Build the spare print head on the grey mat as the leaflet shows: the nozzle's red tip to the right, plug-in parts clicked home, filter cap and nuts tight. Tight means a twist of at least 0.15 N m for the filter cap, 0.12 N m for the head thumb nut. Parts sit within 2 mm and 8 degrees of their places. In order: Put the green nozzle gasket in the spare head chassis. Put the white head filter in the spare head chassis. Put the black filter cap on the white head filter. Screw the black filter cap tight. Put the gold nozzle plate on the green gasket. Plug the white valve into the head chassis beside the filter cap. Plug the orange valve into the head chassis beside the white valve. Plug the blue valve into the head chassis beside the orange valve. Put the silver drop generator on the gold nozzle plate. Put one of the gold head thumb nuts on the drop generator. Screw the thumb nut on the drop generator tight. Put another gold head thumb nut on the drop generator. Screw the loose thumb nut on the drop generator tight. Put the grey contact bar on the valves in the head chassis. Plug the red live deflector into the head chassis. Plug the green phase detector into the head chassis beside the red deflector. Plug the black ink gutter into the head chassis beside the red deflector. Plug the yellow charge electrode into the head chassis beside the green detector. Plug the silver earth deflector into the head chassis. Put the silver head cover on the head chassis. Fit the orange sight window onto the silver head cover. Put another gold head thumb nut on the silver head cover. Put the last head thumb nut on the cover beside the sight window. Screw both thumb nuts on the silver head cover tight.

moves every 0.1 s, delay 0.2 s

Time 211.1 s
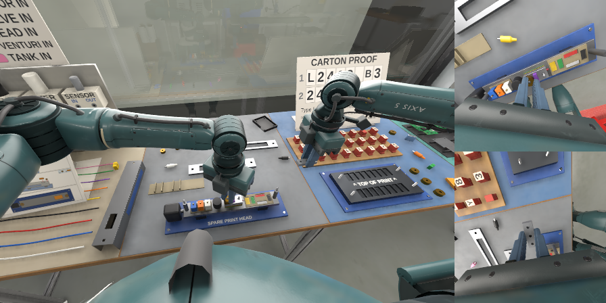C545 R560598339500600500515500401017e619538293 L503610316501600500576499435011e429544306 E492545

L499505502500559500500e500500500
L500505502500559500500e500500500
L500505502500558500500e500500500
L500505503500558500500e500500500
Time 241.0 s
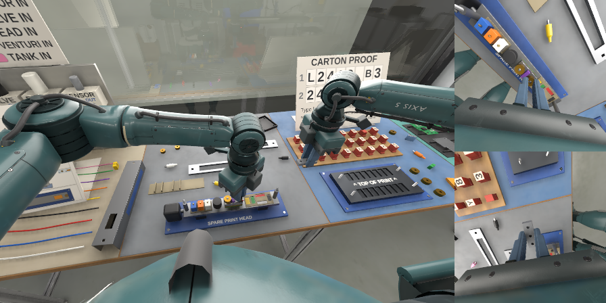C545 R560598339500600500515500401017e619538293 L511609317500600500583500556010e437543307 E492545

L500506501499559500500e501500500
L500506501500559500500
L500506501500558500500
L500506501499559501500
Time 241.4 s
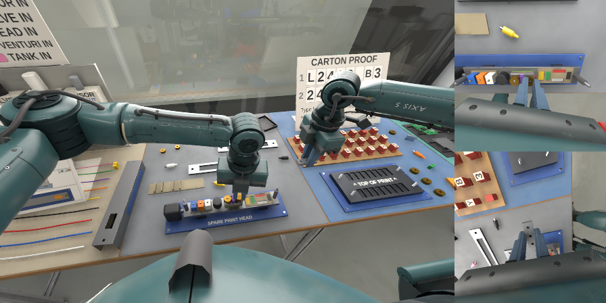C545 R560598339500600500515500401017e619538293 L511609317500600500596500471010e437542307 E492545

L500506501499558501500e502501500
L501506501500558500500e501500500
L501506500500559500500e500501500
L500506500499559500500e500502500
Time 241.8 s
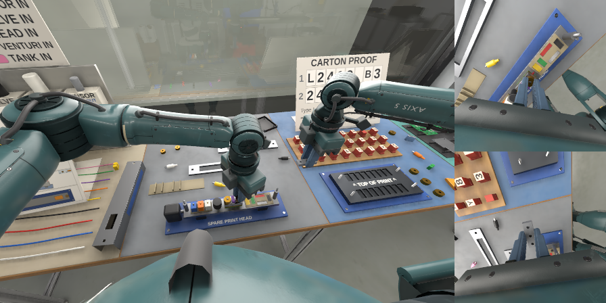C545 R560599339500600500515500401017e619538293 L511610318500600500537500407011e437543307 E492545

L500506500499559501500e501502500
L500506500500559500500e501500500
L500506500500559500500
L500506500500559500500
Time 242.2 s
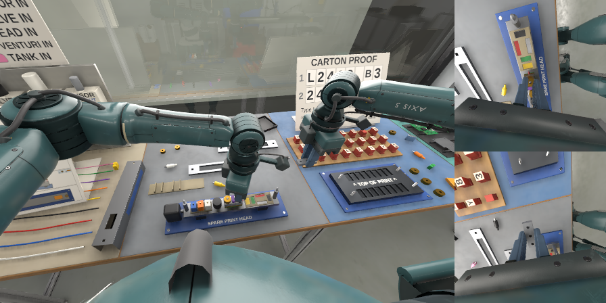C545 R560599339500600500515500401017e619538293 L511610318500600500442500419011e438542307 E492545

L500506500499559500500
L500506500499559500500
L500506500500558500500e501498501
L500506501500558500500
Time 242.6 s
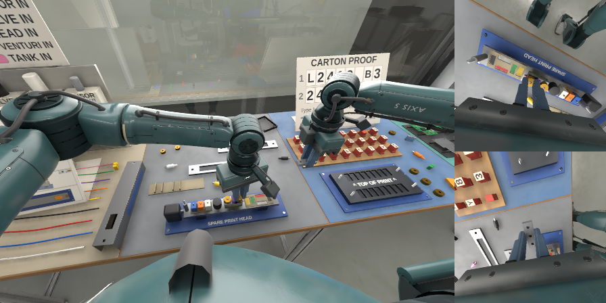C545 R560599339500600500515500401017e619538293 L511610317500600500401500484011e438543307 E492545

L500506501499559500500
L500506501499559500500
L500506500500558500500e501501500
L500505500500554500500e500499500
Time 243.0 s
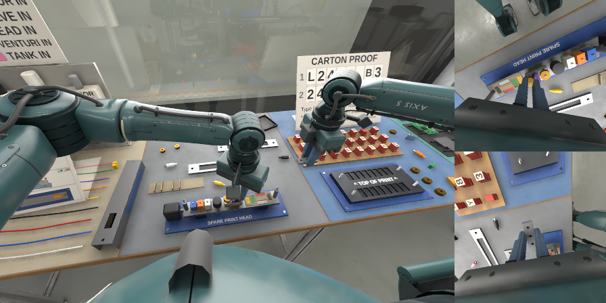C545 R560598339500600500515500401017e619538293 L511609317500600500433500574011e438541307 E492545

L500501500500534500500
L500498500500508501500
L500497500500478500500
L500498500500454500500
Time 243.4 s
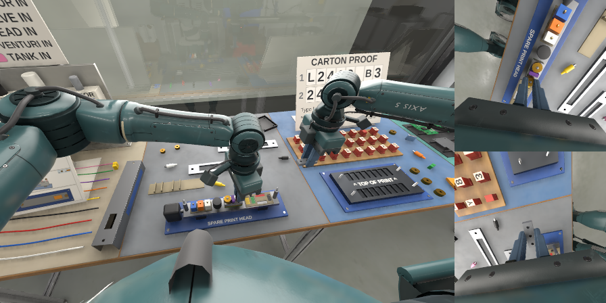C545 R560598339500600500515500401017e619538293 L511609317500600500461500592011e438541307 E492545

L499500500501444500500e500499501
L500500501501442500500
L500500500501442500500e501499501
L500501500500442500500
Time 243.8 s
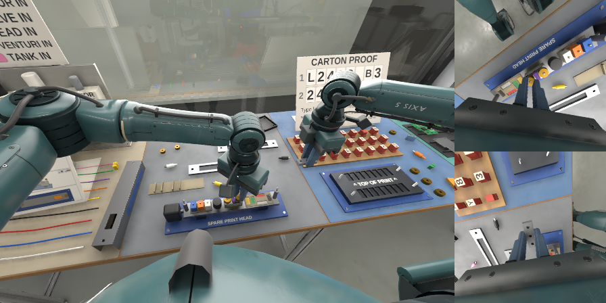C545 R560598339500600500515500401017e619538293 L511609317500600500409500542011e437541307 E492545

L500500500500443500500e501499501
L500500500501442500500
L500500500501442500500
L500500500500442500500e500499501
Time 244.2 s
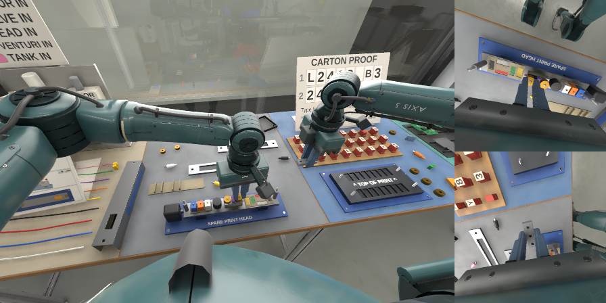C545 R560599339500600500515500401017e619538293 L511609317500600500410500456011e438541307 E492545

L500500500500442500500
L500500500501443500500
L500501500501442500500e500499501
L500501500500442500500
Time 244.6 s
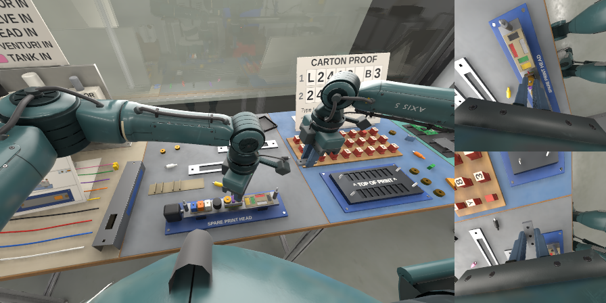C545 R560599339500600500515500401017e619538293 L511609317500600500478500402011e437541307 E492545

L500500500500442500500
L500500500500442500500e500499501
L500500500501442500500
L500500500501442500500
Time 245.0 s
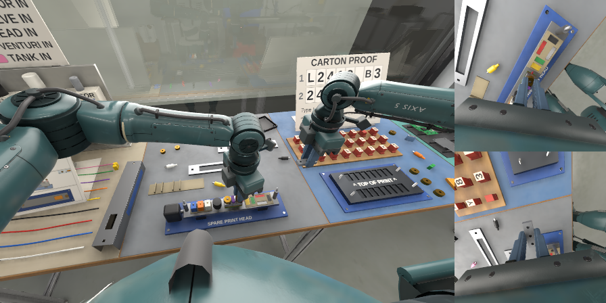C545 R560599339500600500515500401017e619538293 L511609317500600500562500422011e438541307 E492545

L500500500500443500500e500499501
L500500500500443500500
L500500500501442500500
Re500501500 L500501500501442500500e500499500
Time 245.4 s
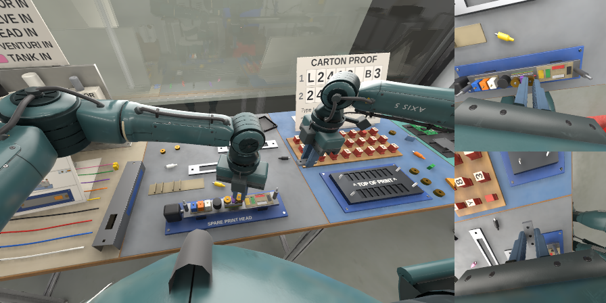C545 R560599339500600500515500401017e619538293 L511609317500600500600500499011e438541307 E492545

L500501500500442500500
Re500501500 L500500500500443500500e500498500
L500500500501442500500
L500500500501446500500
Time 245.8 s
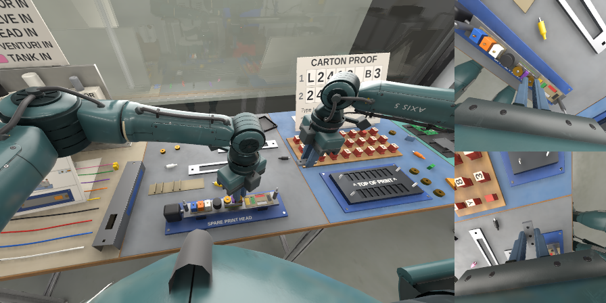C545 R560599339500600500515500401017e619538293 L511609317500600500564500577011e438541307 E492545

L500500499500467500500
L500500500500489500500
hold
hold
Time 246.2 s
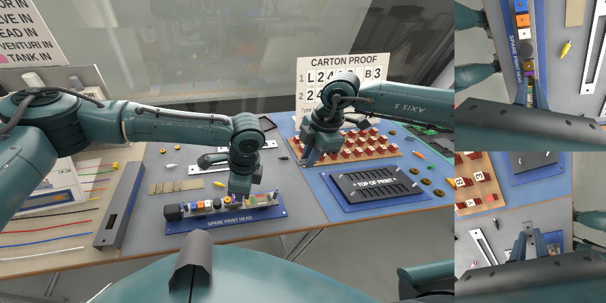C545 R560599339500600500515500401017e619539293 L511609317500600500517500599011e438541307 E492545

L500504500500500500500
L500507500500504500500
L500506500500525500500e501500501
L500506500500547500500e501500500
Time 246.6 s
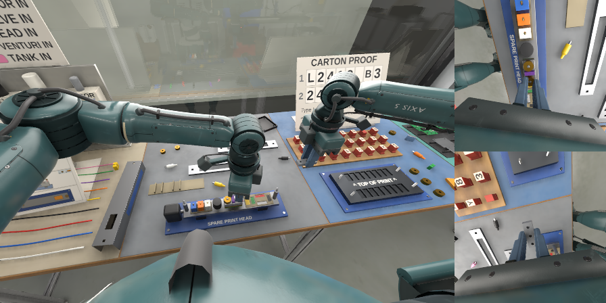C545 R560599339500600500515500401017e619539293 L511610318500600500519500598011e438542307 E492545

L500506500499556500500e500502500
L500506500499558500500e500502500
L500506500499559500500e501502500
L500506500499559500500e501503500
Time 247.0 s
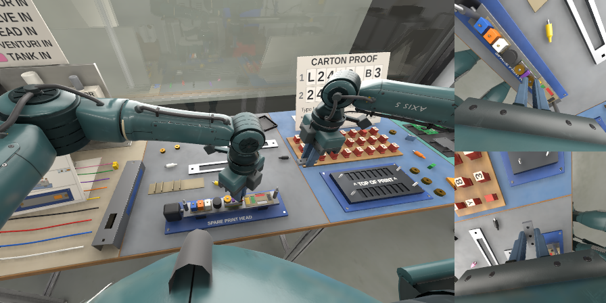C545 R560598339500600500515500401017e619538293 L511609317500600500583500556011e438540307 E492545

L500506500500559500500e500503500
L500506501500558500500e500503500
L500506501499559500500e501502500
L500506501499559500500
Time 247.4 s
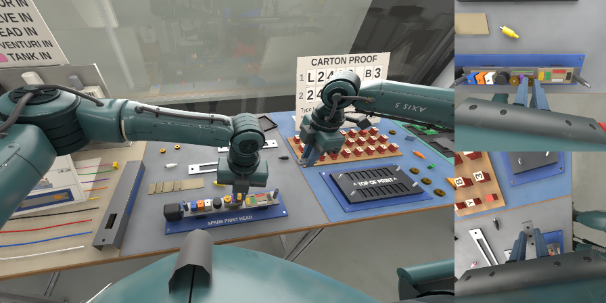C545 R560598339500600500515500401017e619538293 L511609317500600500596500471011e438540307 E492545

L500506500499559500500
L499506500500559501500
L499506500500558501500e501501501
L499506500499558500500e501500500
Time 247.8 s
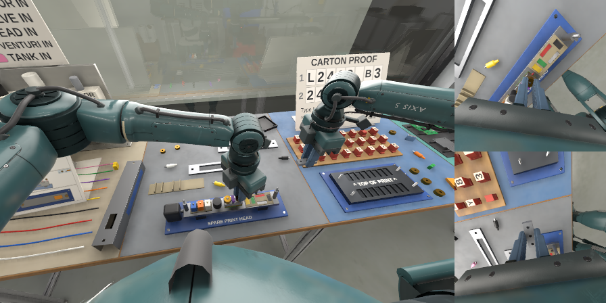C545 R560598339500600500515500401017e619538293 L511609318500600501526501404011e438541307 E492545

L499506500499559500500e500501500
L499506501499559500500e501502501
L499506501499558501500e501503500
L499506501500559501500e501503500
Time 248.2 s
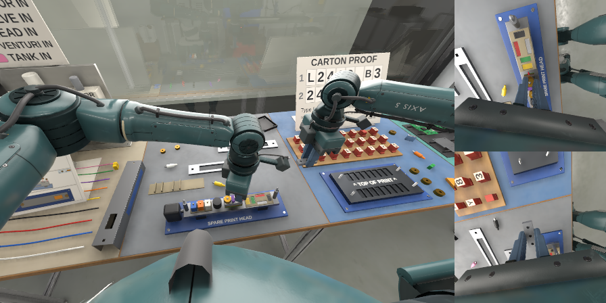C545 R560598339500600500515500401017e619538293 L511609317501600500451500413010e438540307 E492545

L500506501500559500500e500502500
L500506501499558500500e500502500
L500506501499558500500e501502500
L500506502500558500500e501503501
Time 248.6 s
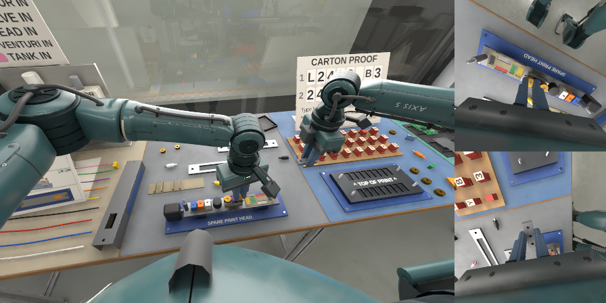C545 R560598339500600500515500401017e619538293 L511609317500600500400500494010e438540307 E492545

L500506502500559500500e501503500
L501506501499559500500e501503501
L501506501499559500500e501502500
L501505501500555500500
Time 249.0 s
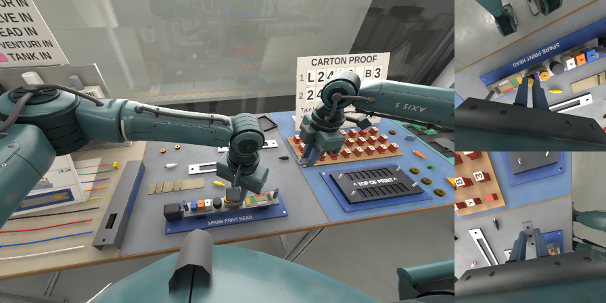C545 R560598339500600500515500401017e619538293 L511609317500600500425500566010e438540307 E492545

L501501500500534500500
L501498500500508500500
L501497500500478500500
L500498500501454500500e501496500
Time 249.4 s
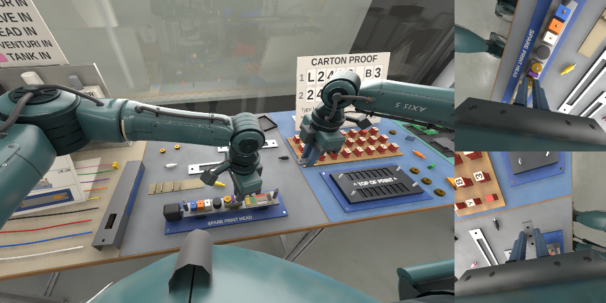C545 R560598339500600500515500401017e619538293 L511609317500600500466500594011e438540307 E492545

L500500500501444500500
L500500500501442500500
L500500500500442500500e501498500
L500500500500441500500
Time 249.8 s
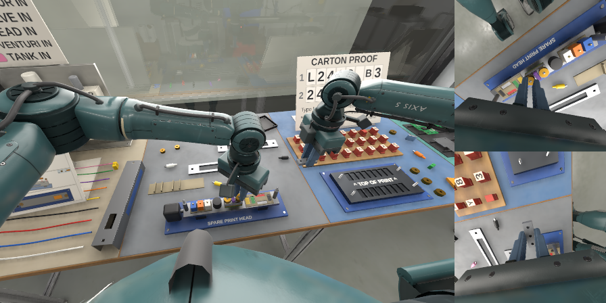C545 R560598339500600500515500401017e619538293 L511608317500600500405500532011e438540307 E492545

L500500500501442500500
L500500500501442500500
L500501500501443500500e500500500
L500501500500442500500
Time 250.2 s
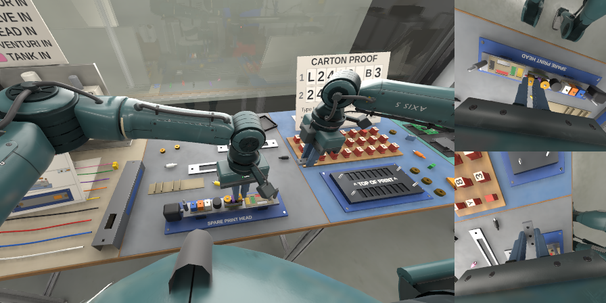C545 R560598339500600500515500401017e619538293 L511608317500600500416500446011e438539307 E492545

L500500500500442500500e501497500
L499500500501442500500
L500500500501442500500
L500500500500442500500e501498500
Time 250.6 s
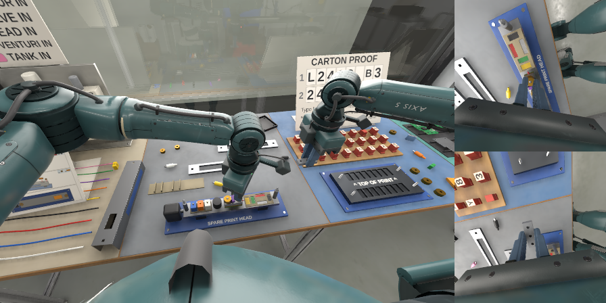C545 R560598339500600500515500401017e619538293 L511609317500600500478500403011e438539307 E492545

L500500500500442500500
L500500500501442500500
L500501500501442500500
L500501500500442500500e501497500
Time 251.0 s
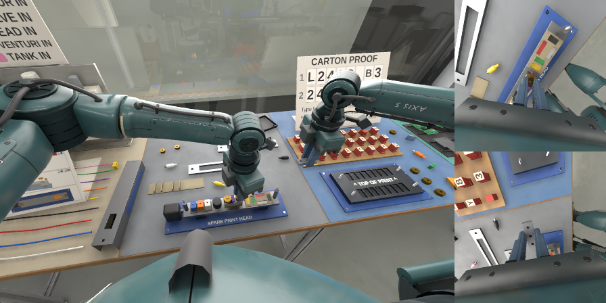C545 R560598339500600500515500401017e619538293 L511608317500600501571500429011e438538307 E492545

L500500500500443500500
L500500500501443500500
L500500500501442500500
L500500500500442500500e501498500
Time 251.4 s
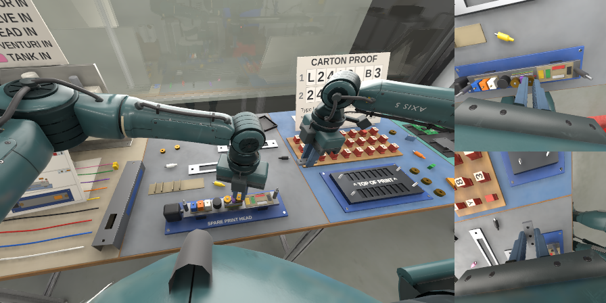C545 R560598339500600500515500401017e619538293 L511609317500600500600500499011e438538307 E492545

L500500500500442500500
L500500500501442500500
L500500500501442500500e501498500
L500500500501446500500
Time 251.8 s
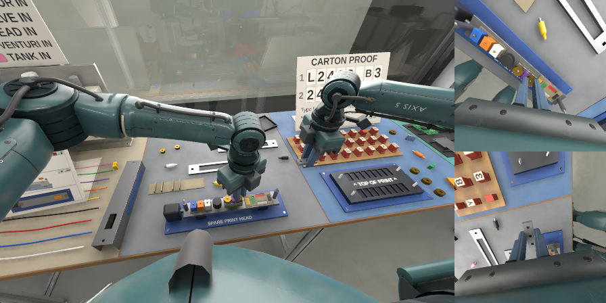C545 R560598339500600500515500401017e619538293 L511609317500600500563500577011e438538307 E492545

L500500500501467500500
L500500500500489500500
hold
hold
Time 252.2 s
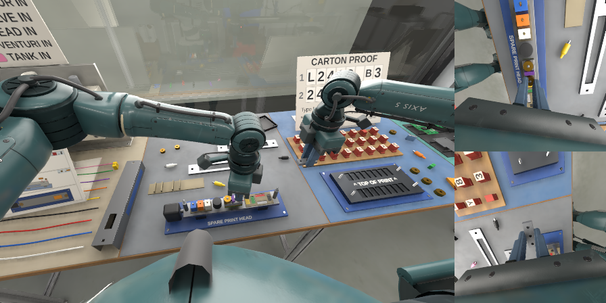C545 R560598339500600500515500401017e619538293 L511609317500600500516500599011e439537307 E492545

L500504500
L500507500500505500500
L500506500500525500500e500501500
L500506500499547500500e500501500
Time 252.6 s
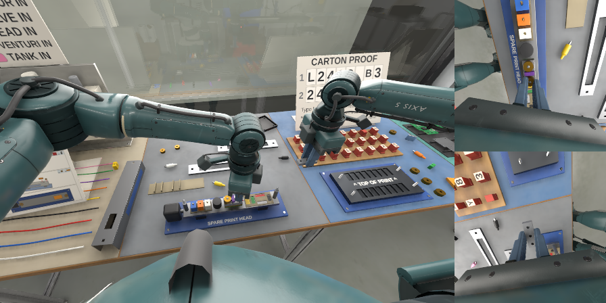C545 R560598339500600500515500401017e619538293 L511609318500600500519500598011e439538307 E492545

L500506500499557500500e499504500
L500506500499558500500e499504500
L500506500499558500500e499504500
L500506500500559500500e500503500
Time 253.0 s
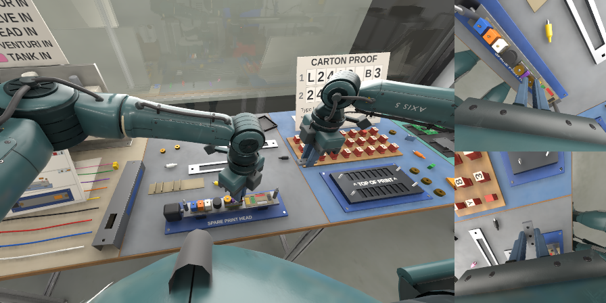C545 R560598339500600500515500401017e619538293 L511609318500600500588500547011e439538307 E492545

L500506500500560500500e499504500
L500506500499559500500e500503500
L500506500499558501500
L500506500499559501500
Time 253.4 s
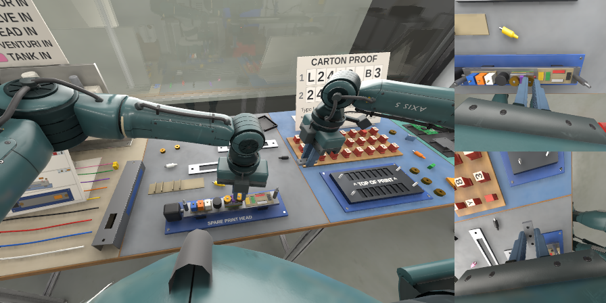C545 R560598339500600500515500401017e619538293 L511609317500600500596500471011e438537307 E492545

L500506501499559500500
L499506500499558500500e499502500
L499506500500558500500
L499506500500559500500
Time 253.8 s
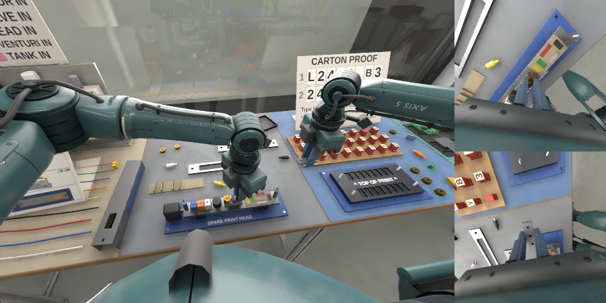C545 R560598339500600500515500401017e619538293 L511609317500600500527500404011e438539307 E492545

L499506500499559501500e501502500
L499506501499559501500e500502500
L499506501500559500500e499504500
L499506501500558500500e500502500
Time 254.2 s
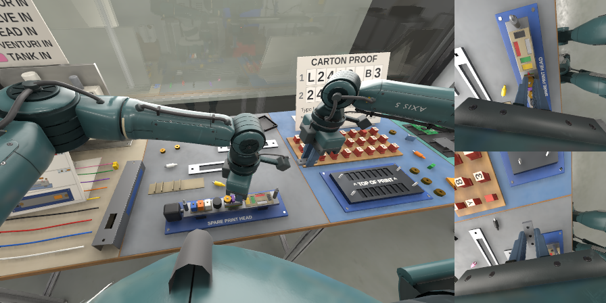C545 R560598339500600500515500401017e619538293 L511609317500600500451500413010e438539307 E492545

L499506501499559501500e500503500
L500506502499558501500e500504500
L500506502500559500500e500502500
L500506502500559500500e500502500
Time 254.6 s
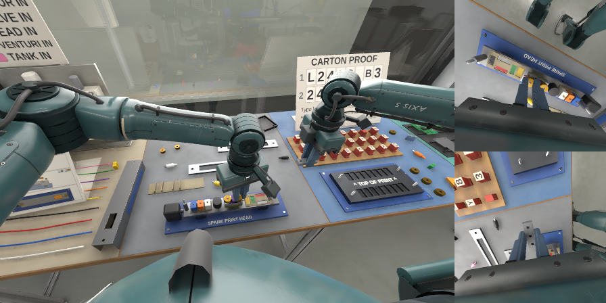C545 R560598339500600500515500401017e619538293 L511609317500600500402500483010e438539307 E492545

L500506502500559500500e500503500
L501506501499559500500e500503500
L501506501499559500500e500503500
L501505500500555500500e500503500
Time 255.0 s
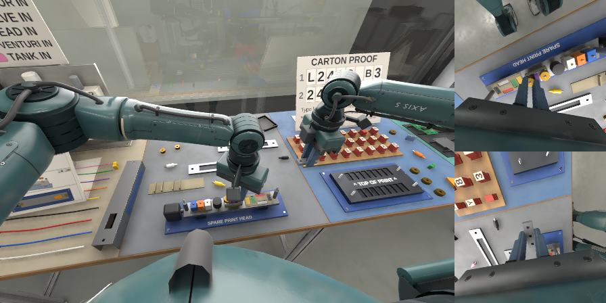C545 R560598339500600500515500401017e619538293 L511609317500600500425500566010e438539307 E492545

L500501500500534500500e500501500
L500498500500508500500
L500497500500478500500
L500498500501454500500
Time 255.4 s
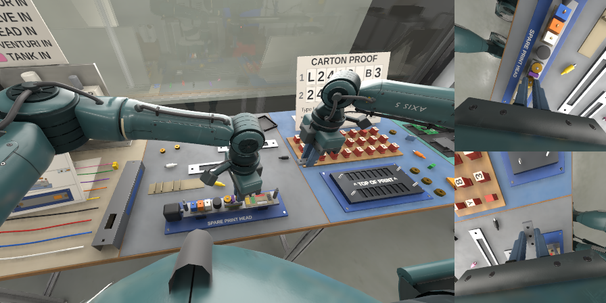C545 R560598339500600500515500401017e619538293 L511609317500600500461500592011e438539307 E492545

L500500500501444500500e501497500
L500500500500442500500
L500500500500442500500
L500500500501442500500e501498500
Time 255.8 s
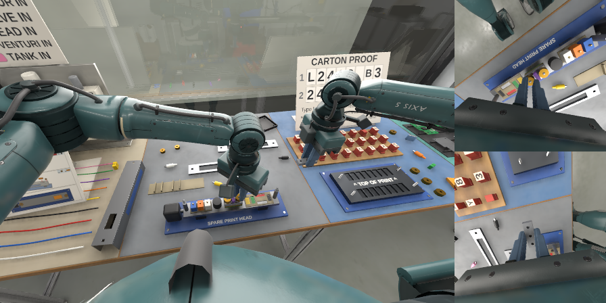C545 R560598339500600500515500401017e619538293 L511608317500600500405500532011e438539307 E492545

L500500500501442500500
L500500500500442500500e501497500
L500501500500441500500
L500500500501442500500
